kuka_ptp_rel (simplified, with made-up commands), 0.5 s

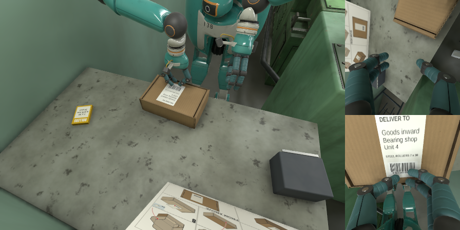R joints 90 51 -79 109 -95 82 -5, 424 -105 883, 0 -1 -100, -12 -99 1, 14, tips 0 -15 139, 12 19 142, -12 13 142. L joints 121 57 -105 128 -112 64 -63, 452 97 967, 47 -3 -88, -86 -22 -46, 59, tips 0 39 145, 12 -37 147, -12 -37 147. Torso joints 465. Base. Camera 909 68 1378, -53 -23 -81, -32 94 -5

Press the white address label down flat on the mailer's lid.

R: PTP_REL {A1 -0.10, A2 -1.31, A3 0.22, A4 -6.84, A5 0.68, A6 -0.18, A7 -5.65}
R: GRIP(51.2)
R: SET_thumb({thumb_x 0.0, thumb_y -30.8, thumb_z 12.4})
R: SET_index({index_x 0.0, index_y 33.0, index_z 9.7})
R: SET_middle({middle_x 0.0, middle_y 29.1, middle_z 8.3})
L: PTP_REL {A1 -0.06, A2 -0.24, A3 0.01, A4 -0.43, A5 0.17, A6 -0.08, A7 -0.24}
L: GRIP(59.7)
